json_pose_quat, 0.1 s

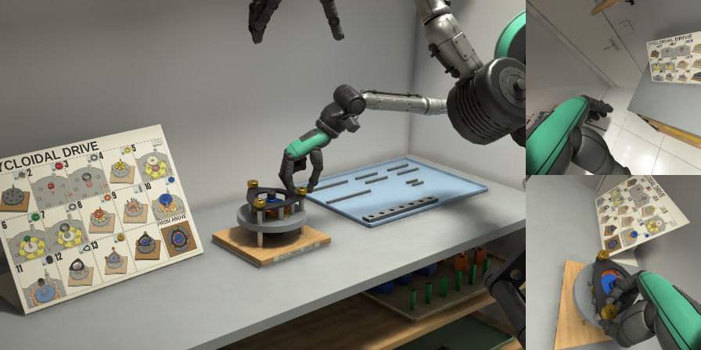R 492 -326 929, 1 0 -100, 99 12 1, 17, tips 13 31 124, 24 64 125, 6 61 125, -10 40 59, -21 40 54. L 541 187 1365, 0 1 -100, -100 0 0, 96, tips 15 12 123, 21 -106 124, 4 -106 125, -13 -107 122, -28 -104 102. Base. Camera 624 1385 1572, -2 -94 -34, -100 3 0
{"right": {"position": [0.492, -0.326, 0.929], "rotation": [0.003, 0.663, 0.749, 0.002], "gripper": 0.017, "thumb": [0.013, 0.031, 0.124], "index": [0.024, 0.064, 0.125], "middle": [0.006, 0.061, 0.125], "ring": [-0.010, 0.040, 0.059], "little": [-0.021, 0.040, 0.054]}, "left": {"position": [0.541, 0.187, 1.365], "rotation": [0.001, -0.707, 0.707, 0.003], "gripper": 0.096, "thumb": [0.015, 0.012, 0.123], "index": [0.021, -0.106, 0.124], "middle": [0.004, -0.106, 0.125], "ring": [-0.013, -0.107, 0.122], "little": [-0.028, -0.104, 0.102]}, "base": [0.000, 0.000, 0.000]}

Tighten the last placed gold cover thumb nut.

{"right": {"position": [0.491, -0.323, 0.931], "rotation": [0.003, 0.822, 0.570, 0.001], "gripper": 0.002, "thumb": [0.017, 0.045, 0.119], "index": [0.022, 0.054, 0.122], "middle": [0.006, 0.055, 0.122], "ring": [-0.010, 0.041, 0.057], "little": [-0.021, 0.040, 0.053]}, "left": {"position": [0.540, 0.188, 1.366], "rotation": [0.002, -0.707, 0.707, 0.002]}}
